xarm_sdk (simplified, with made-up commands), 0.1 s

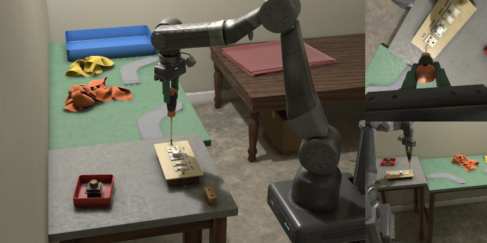R 452 -313 218, 0 0 -100, 74 67 0, 31. Base. Camera 758 1290 960, -19 -87 -45, -98 22 -1
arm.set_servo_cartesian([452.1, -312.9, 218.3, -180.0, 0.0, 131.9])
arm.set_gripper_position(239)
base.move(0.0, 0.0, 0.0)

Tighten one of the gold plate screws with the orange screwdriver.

arm.set_servo_cartesian([452.4, -312.6, 212.9, -179.7, 0.1, 125.2])
arm.set_gripper_position(167)
base.move(0.0, 0.1, 0.0)
